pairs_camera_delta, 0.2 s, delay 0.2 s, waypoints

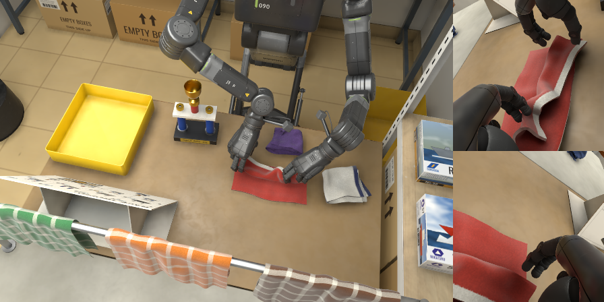R 60 31 1318, -2 48 88, -53 74 -42, 53, tips 15 13 124, 24 80 125, 6 81 125, -10 41 65, -21 39 60. L 233 70 1297, -5 47 88, 91 -35 23, 60, tips 15 -13 125, 22 -88 122, 5 -89 124, -10 -41 65, -21 -39 58. Base. Camera 1173, 1 -54 -84

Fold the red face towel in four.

R: position x=+4 y=-12 z=+3 rotation rx=-8.5 ry=-1.6 rz=+2.4 grip=+1 thumb thumb_x=+0 thumb_y=+0 thumb_z=+0 index index_x=+0 index_y=+0 index_z=+0 middle middle_x=+0 middle_y=+0 middle_z=+0 ring ring_x=+0 ring_y=+0 ring_z=+1 little little_x=+0 little_y=+0 little_z=+0 | L: position x=-2 y=-11 z=+5 rotation rx=-7.0 ry=-0.9 rz=+4.0 grip=-6 thumb thumb_x=+0 thumb_y=+0 thumb_z=+0 index index_x=+1 index_y=+5 index_z=+3 middle middle_x=+1 middle_y=+7 middle_z=+1 ring ring_x=+0 ring_y=+1 ring_z=+1 little little_x=+0 little_y=+0 little_z=+0 | base forward=+0 left=+0 turn_left=+0.0
